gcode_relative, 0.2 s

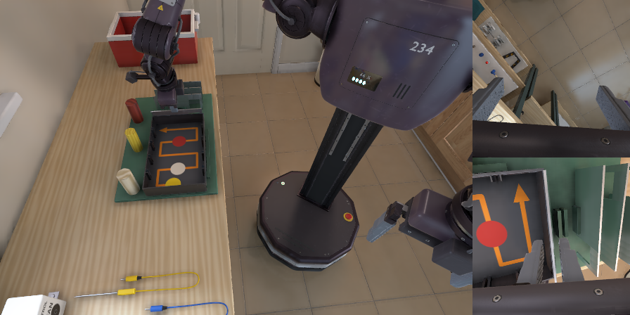R 265 -525 934, -24 -18 -95, -75 -59 30, 18. L 452 147 1107, 0 0 -100, 0 100 0, 110. Base. Camera 690 -22 1500, -50 -31 -80, -54 84 1

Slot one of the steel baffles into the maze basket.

T1 G91 G1 X-0.7 Y0.3 Z-2.5
